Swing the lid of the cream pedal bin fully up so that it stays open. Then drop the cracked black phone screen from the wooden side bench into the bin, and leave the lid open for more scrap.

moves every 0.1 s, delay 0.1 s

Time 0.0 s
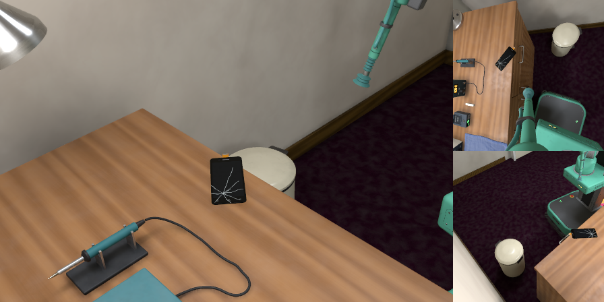C535 R555624475469595495556522580040e660529431

hold
R500501501
R500506500e500506500
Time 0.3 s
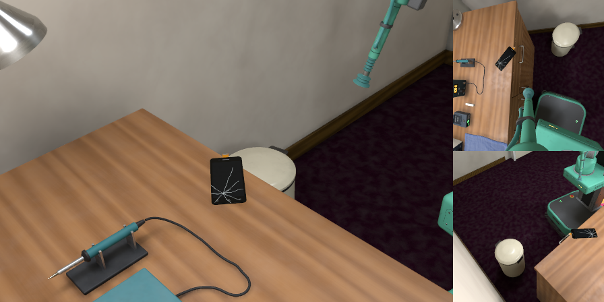C535 R555624475469595496556522580040e660529432

R500512500e501514500
R501517500e501520500
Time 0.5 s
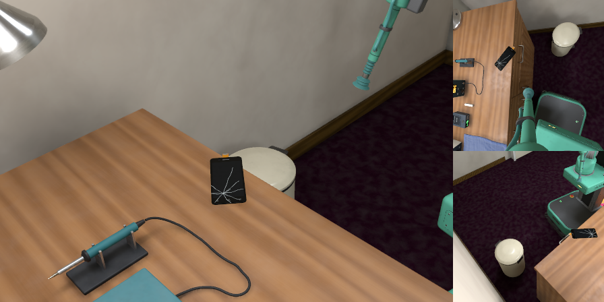C535 R555627474469595496556522580040e660532432

R500522501e500521500
R500525501e499521501
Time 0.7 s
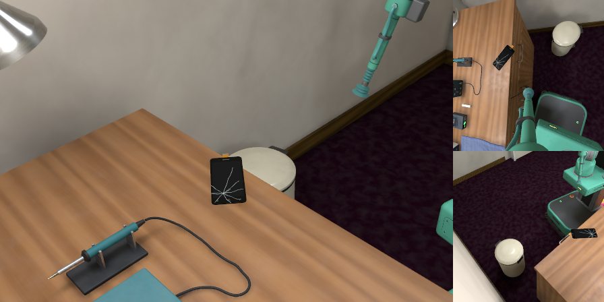C535 R555632475469595496556522580040e660537432

R500523500e499521500
R501522500e500521500
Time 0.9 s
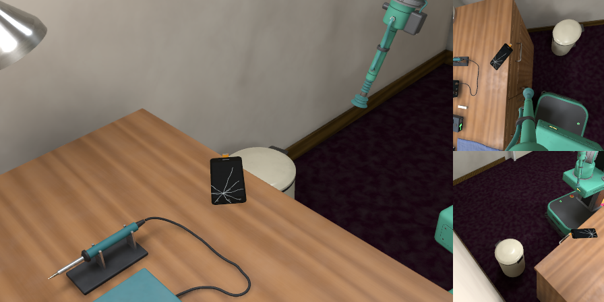C535 R555638475469595495556522580040e660541432

R501521500e500521500
R500520501e500521500
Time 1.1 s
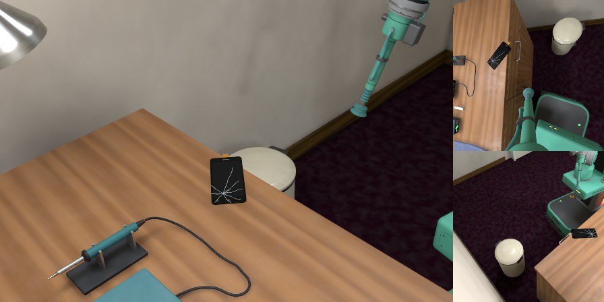C535 R555643475469595495556522580040e660546432

R500520501e500521500
R501520500e500521500
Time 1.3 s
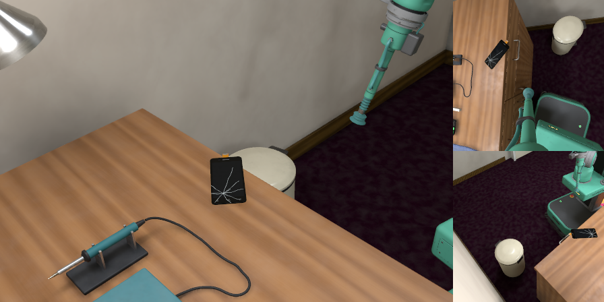C535 R555647475469595495556522580040e660551432

R501519500e501520500
R500518500e500520500
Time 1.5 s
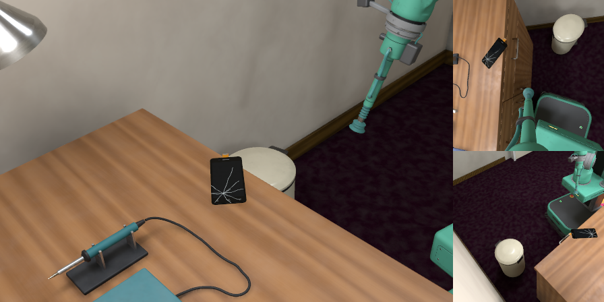C535 R556652475469595495556522580040e660555432

R500518501e500520500
R500519501e500520500
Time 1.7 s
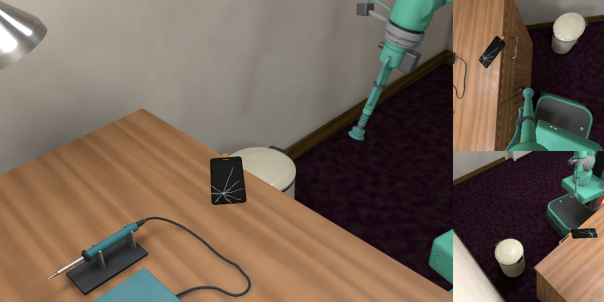C535 R555656475469595496556522580040e660560432

R500519500e500520500
R500518500e501520500
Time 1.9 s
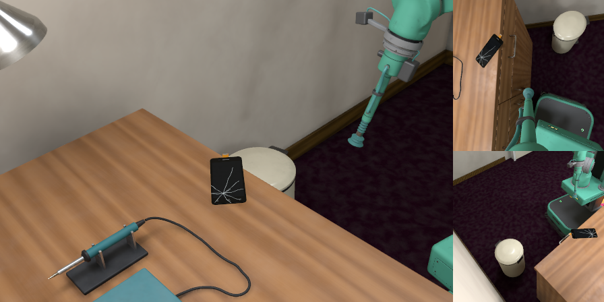C535 R555660475469595495556522580040e660564432

R500513500e501520499
R501506500e501513499
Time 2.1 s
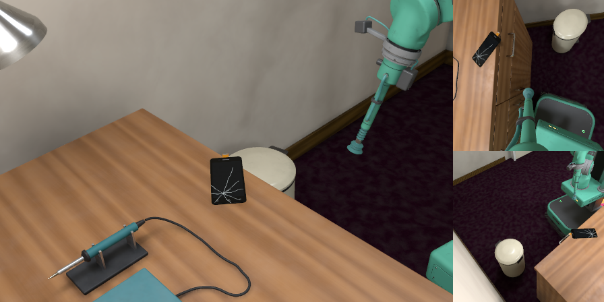C535 R555664475469595496556522580040e660568432

hold
hold
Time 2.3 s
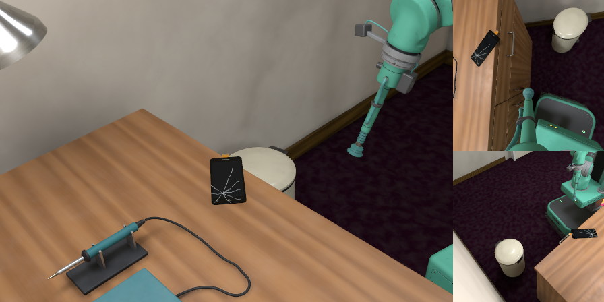C535 R556664474469595496556522580040e661570431

hold
hold
hold
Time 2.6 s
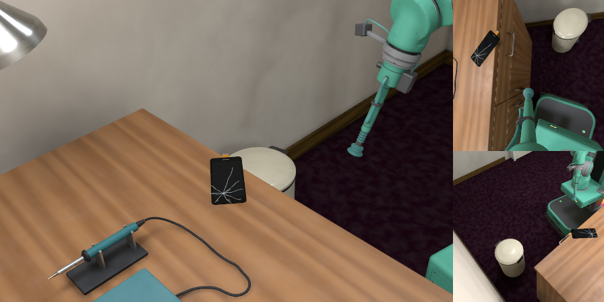C535 R556664474469595495556522580040e661569431

R499506512
R497512524501500501500
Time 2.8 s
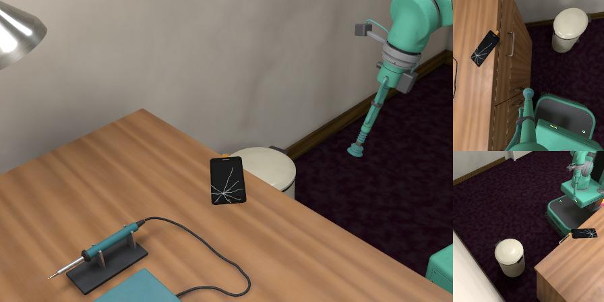C535 R555665476469595496556522580040e659569432

R496519535501501502500
R496523543502501502500
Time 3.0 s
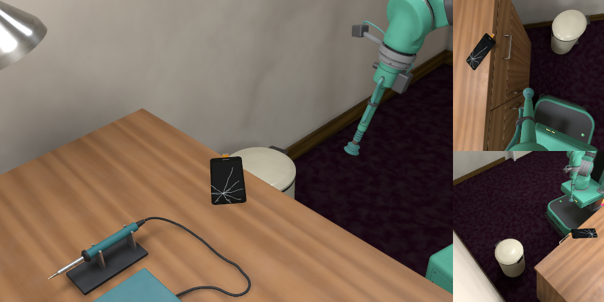C535 R555669484468595496556522580040e655569434

R495525548503501502500
R495525549503501502500
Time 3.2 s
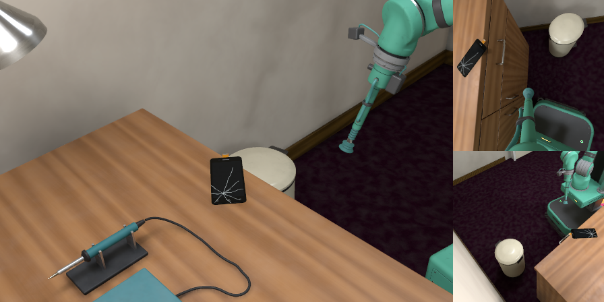C535 R554674494467594497556522580040e648569438

R495526549503501502500
R495526549503501502500
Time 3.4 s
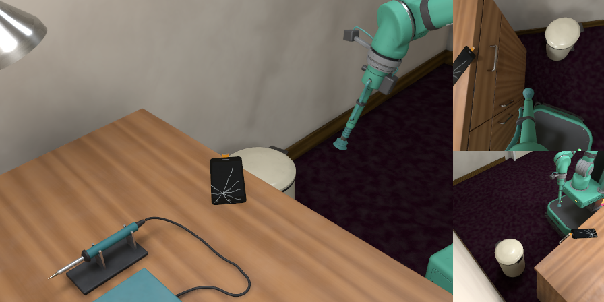C535 R553680505466594499556522580040e642570444

R495526548503501503500
R495526548503501503500
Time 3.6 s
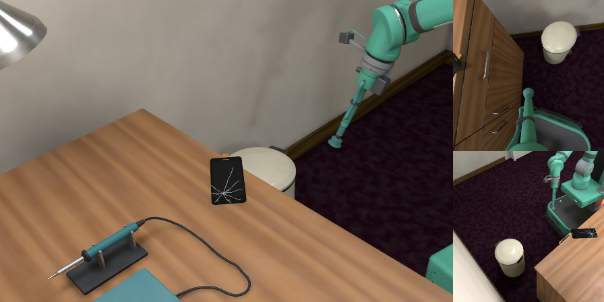C535 R551686516464593500556521580040e636572451

R495527548504501503500
R495527547504502503500
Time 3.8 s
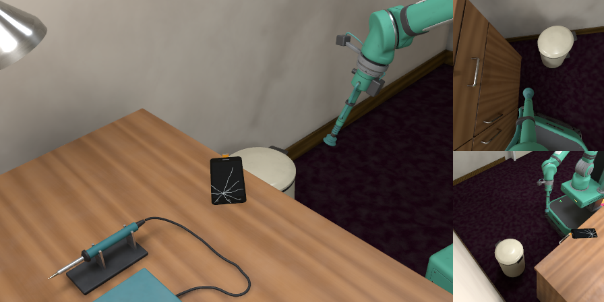C535 R550692526462593502556521580040e632575459

R496527547504502503500
R495527547504501503500
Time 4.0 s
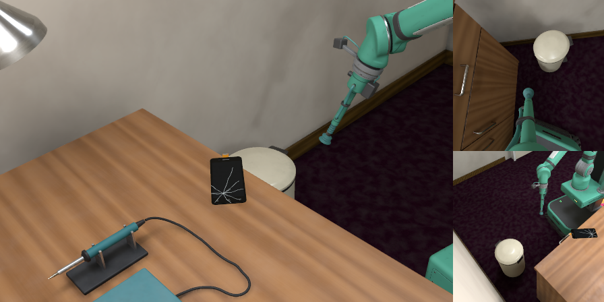C535 R550698537461592504556520580040e628578466

R495527547504501503500
R495528547504502504500
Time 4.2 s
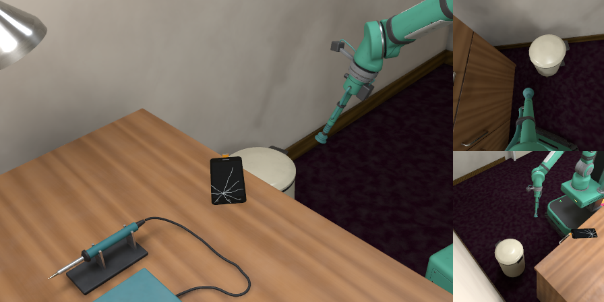C535 R549705547459591507556520580040e624583474

R495528546504502504500
R495528546504502504500
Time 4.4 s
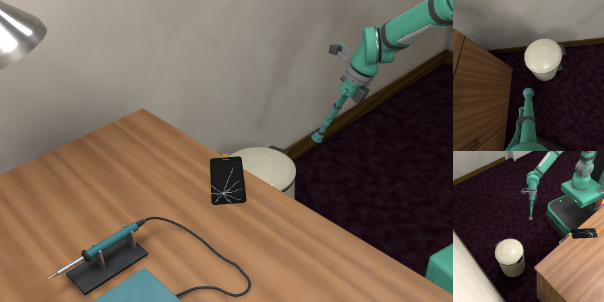C535 R548711557456590509557520580040e621588482

R495528546504502504500
R495529546504501504500
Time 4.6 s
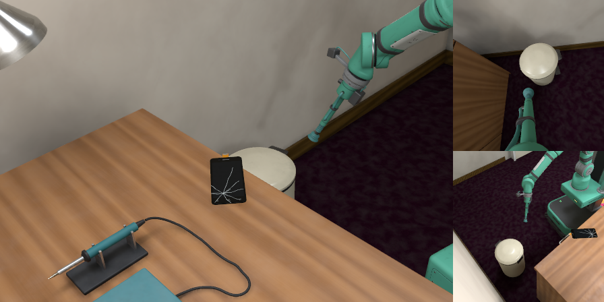C535 R547718568454588511557519580040e619594490

R495529546505501505500
R495529545505502505500
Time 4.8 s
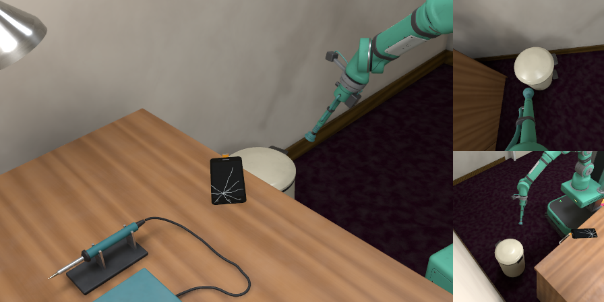C535 R546725578452587514557519580040e618602498

R495529545505502505500
R495529545505502505500
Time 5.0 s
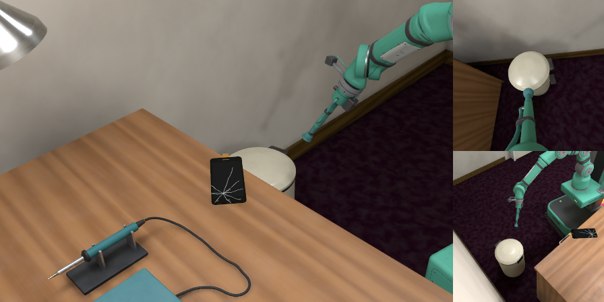C535 R545731588449585517557519580040e617610504

R495529544505502505500
R495529543505502505500
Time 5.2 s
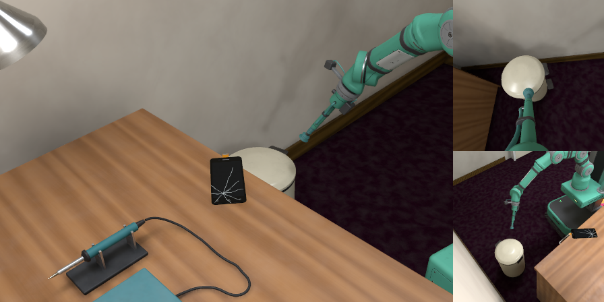C535 R544738598447582519557518580040e616619511

R495528540504502505500
R495526538504502505500
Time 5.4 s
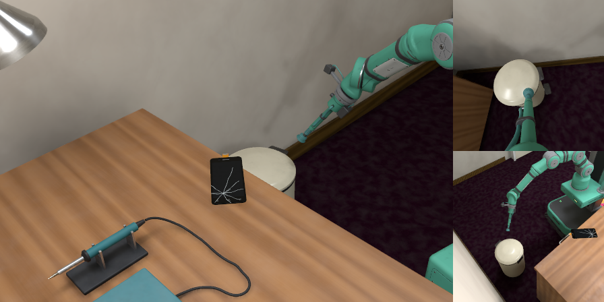C535 R543745607444580522558518580040e616629516

R496524535505502505500
R496522532505501504500
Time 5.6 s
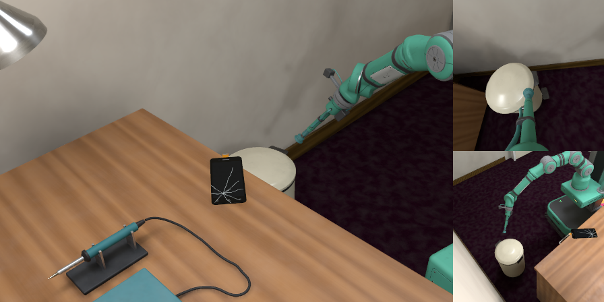C535 R543751615442578525558518580040e616638521

R495520529504501504500
R496518527503502504500
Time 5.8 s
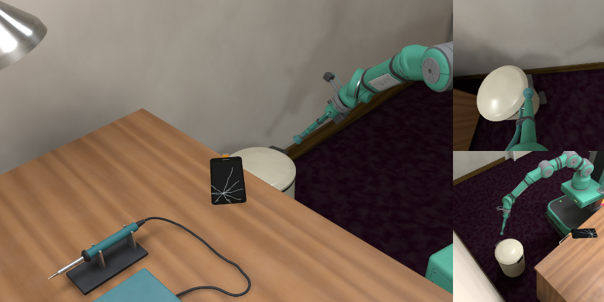C535 R542756621440576527558517580040e616647524

R498517524503502504500
R498515522504501504500
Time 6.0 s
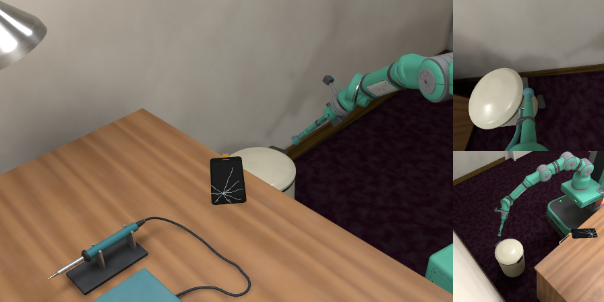C535 R541760627439574528558518579040e616654526

R497516521504501503500
R497514520503501503500
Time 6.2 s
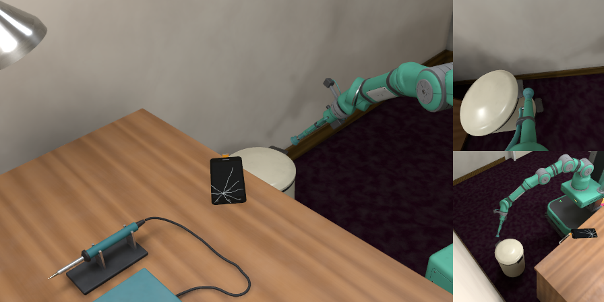C535 R541764631437572530558517580040e616662528

R498512518502501503500
R499506511
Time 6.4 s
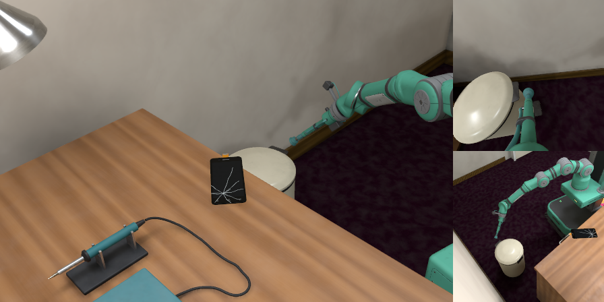C535 R540767635436570531558517580040e617670530

Re501512496
R500498501
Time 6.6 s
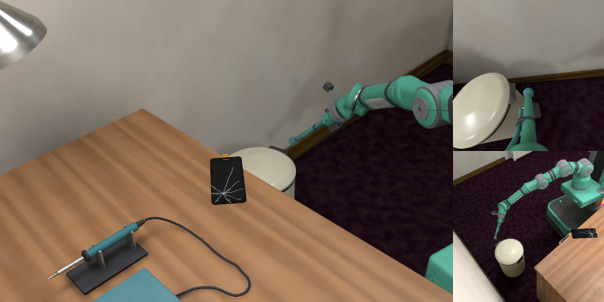C535 R540767636436570532558517580040e617672529

hold
hold
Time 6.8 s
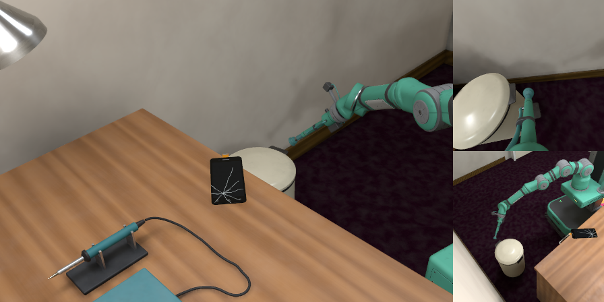C535 R540768636436570532558517580040e617673529

hold
hold
R500497499
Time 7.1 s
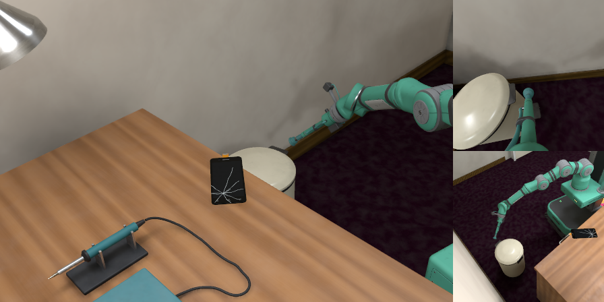C535 R540768636436570532558517579040e617673529

hold
R500497500
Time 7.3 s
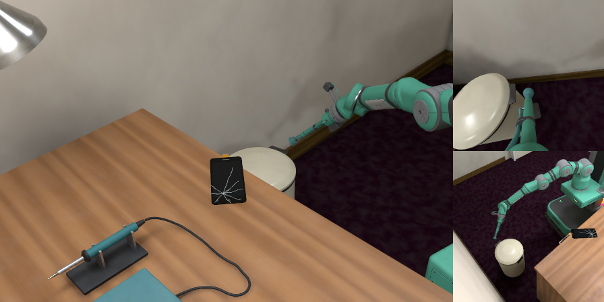C535 R540767636436569532558517579040e617673529

hold
hold
R501499499
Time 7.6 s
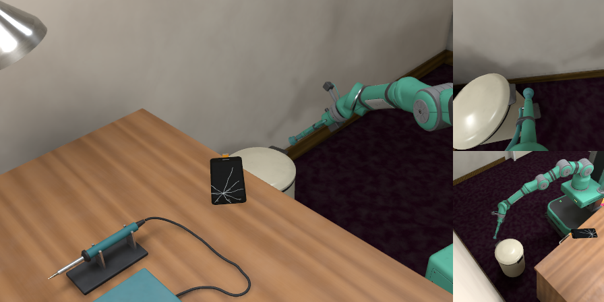C535 R540767636436570532558517579040e617673529

R500503497
R497512493500499502500
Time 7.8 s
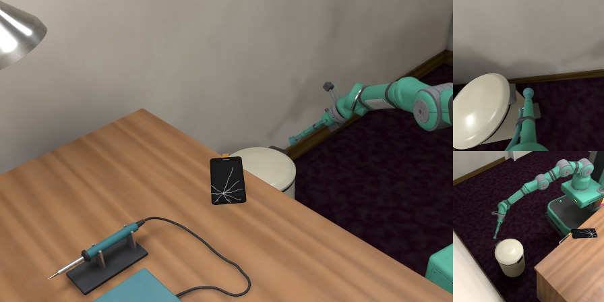C535 R540768636436570532558517579040e617673529

R493520488500499503500
R491522484500499503500e497511495
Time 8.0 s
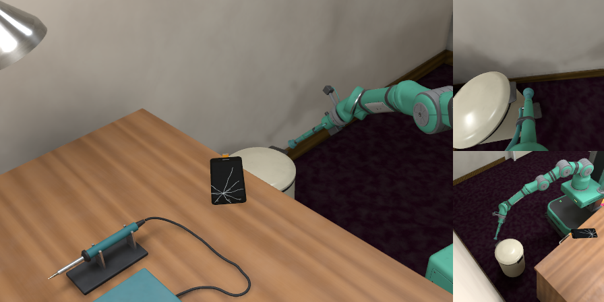C535 R539773633434568531557518580040e617677528

R489513483
R489503482
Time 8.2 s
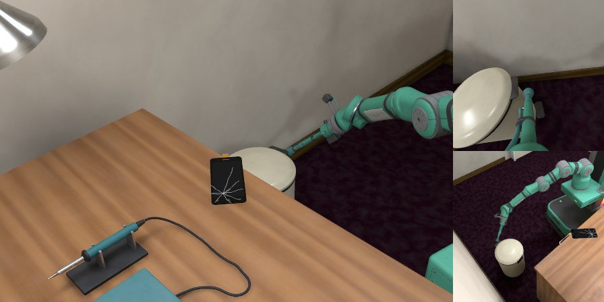C535 R536776630433567531556519580040e616677527

R490491486
R495481492
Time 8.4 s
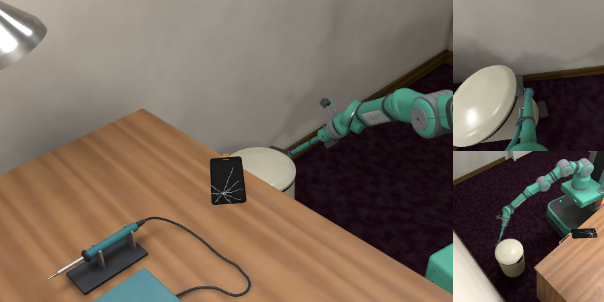C535 R534775627433567532557519580040e614674525

R497474494
R496466494
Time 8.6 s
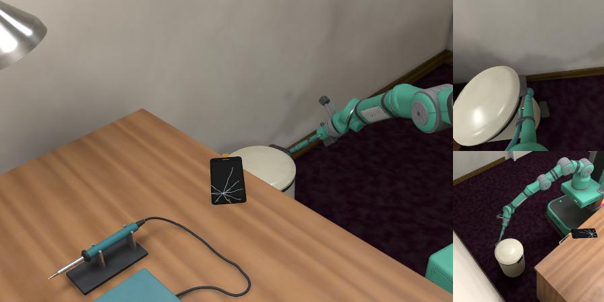C535 R534770625433567532557519580040e614668524

R494461491500499500500
R492457488499498500500
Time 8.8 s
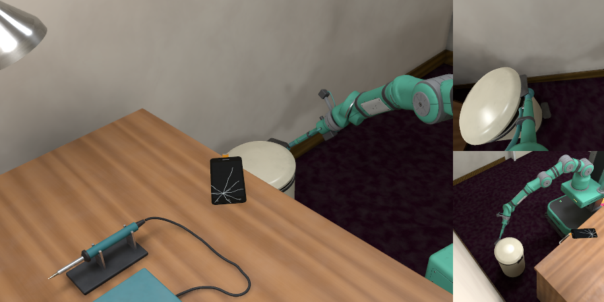C535 R532762624433567532556519580040e614660523

R489455484496497500500
R487453480494494499500
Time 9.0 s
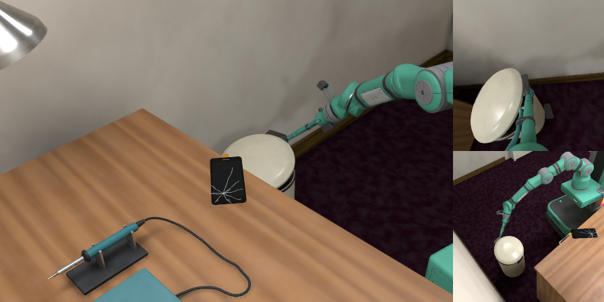C535 R530752621432567529555521581040e613651522

R485454476492492499500
R483456474491492499500
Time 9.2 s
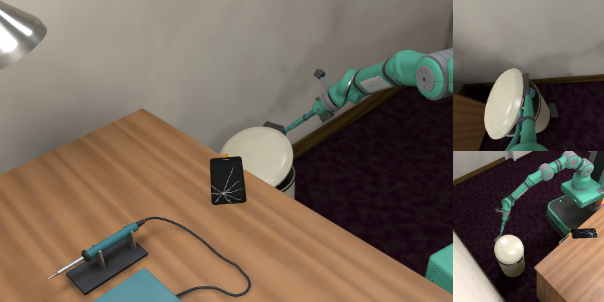C535 R527742616431569521550525583040e612643521

R481458471491492499500
R479460469492492499500
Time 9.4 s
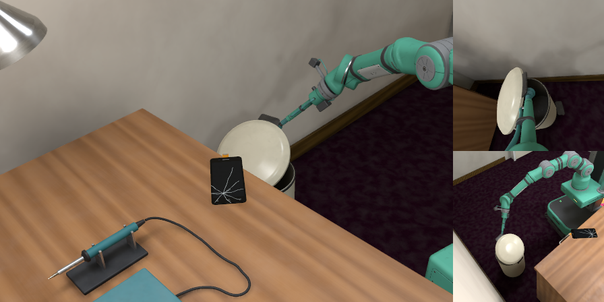C535 R522733610431571513546530584040e611637521

R478463467492492499500
R477466464491491499500
